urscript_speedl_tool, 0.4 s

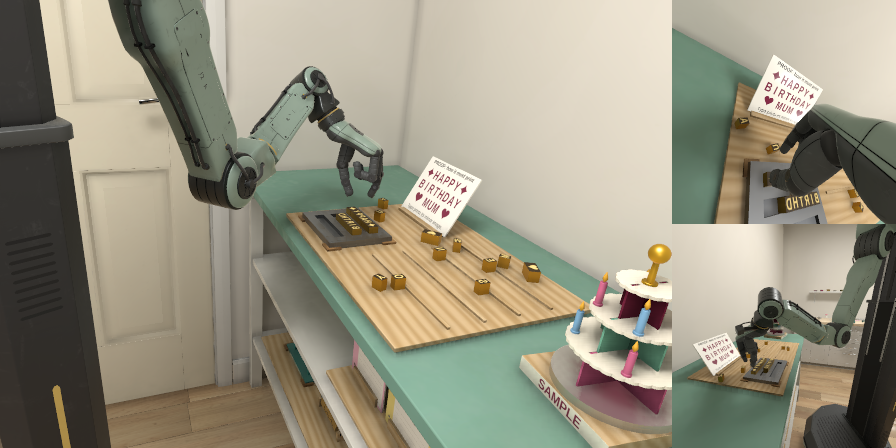R 81 368 1128, 3 100 -9, 99 -5 -14, 18, tips 19 31 149, 21 82 151, 8 52 85, -13 50 77. Base. Camera 452, 2 38 93, 100 -6 0

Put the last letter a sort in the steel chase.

speedl(in_tool([0.122, 0.064, -0.001, 0.08, 0.07, 0.94]), a=5)
rq_move(215)
set_thumb([0.000, 0.000, 0.000])
set_index([0.000, 0.000, 0.000])
set_middle([0.000, -0.001, 0.005])
set_ring([0.000, 0.000, 0.000])
set_base([0.000, 0.000, 0.000])
